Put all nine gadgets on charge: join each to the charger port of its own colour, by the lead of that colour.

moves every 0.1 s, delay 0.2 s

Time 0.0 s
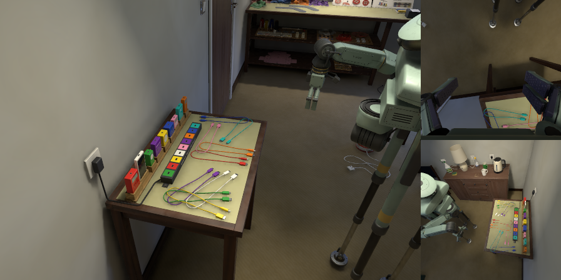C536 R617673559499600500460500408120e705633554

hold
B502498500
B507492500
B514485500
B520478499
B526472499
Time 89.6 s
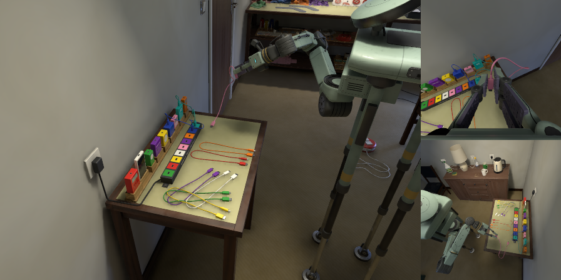C536 R534641577427556538556518581011e628629625

R504470499511490509500
R502481500507494506500
R501493500
hold
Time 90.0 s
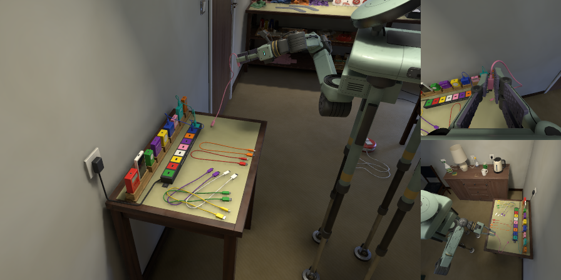C536 R537628576414539534541510591011e635634627

hold
hold
hold
R501484499505495505500e508505501
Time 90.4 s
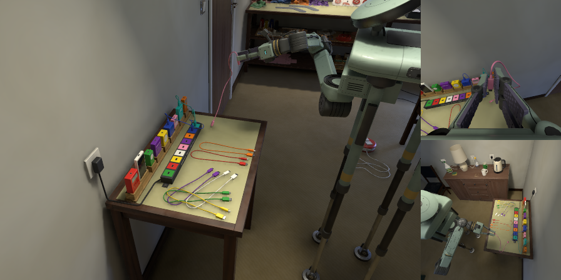C536 R537627576414538533540510591011e635635627

R501468499510490509500e512511503
R502461500510490510500
R501459500509491509500
R500461499506494506500
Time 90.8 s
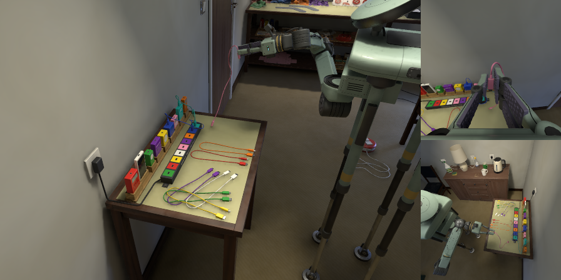C536 R537618576408528528531505595011e638637628

R500465499
R500473500
R500481500
R499490500
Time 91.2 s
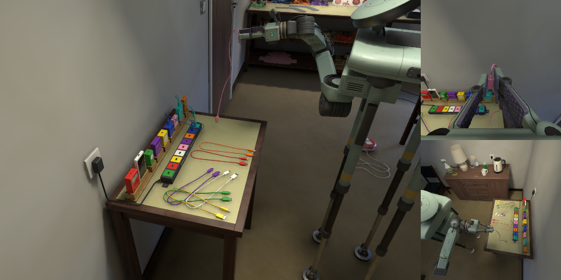C536 R537602576405520523524500597011e638636627

R500496500
hold
hold
R502501492500498498500
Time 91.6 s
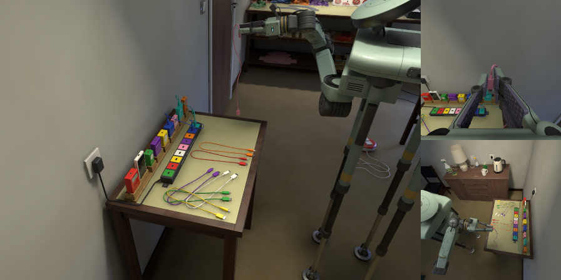C536 R537598576405520523524500597011e637633626

R505501484500497497500
R507501482499497496500
R507502482499497496500e499490496
R507503482499497496500e499491496
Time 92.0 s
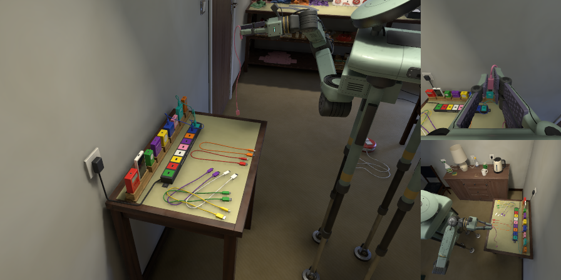C536 R539599571405523521521500598011e636632626

R507504481500496496500e497493497
R507505482500496496500e496494497
R506507482499497496500e495493497
R506510482499497497500e496495498
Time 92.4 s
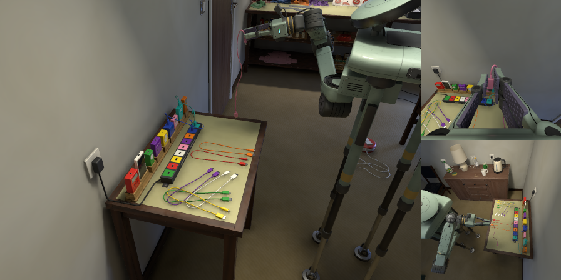C536 R542600563405528515516499599011e635628624

R507512482499496497500
R507514482499496496500
R507518482499497496500
R507522481500497496500
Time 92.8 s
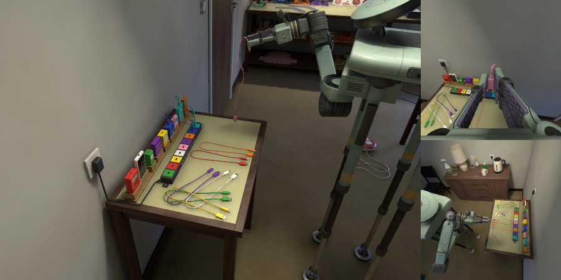C536 R545605556406533510511500599011e634626623

R504524484500497496500
R490528493500498498500
R476530502500500501500e495510504
R473526506500501503500e496509503
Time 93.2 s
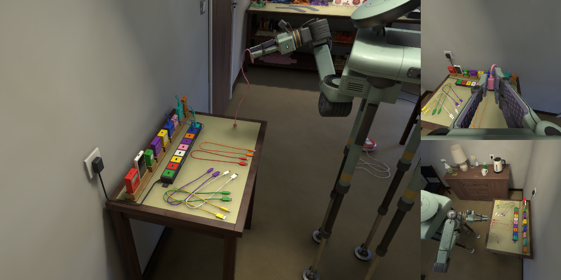C536 R547614548408538507507500600011e631625623

R476521506500501503500e495508503
R478518505500501503500
R478518505501501502500
R478517505501501502500
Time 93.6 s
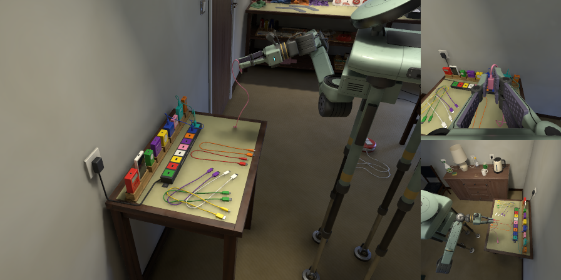C536 R536625550407535508508500600011e629629624

R477517506501502503500
R476518506500502503500
R476519505500501503500
R471525507501502504500
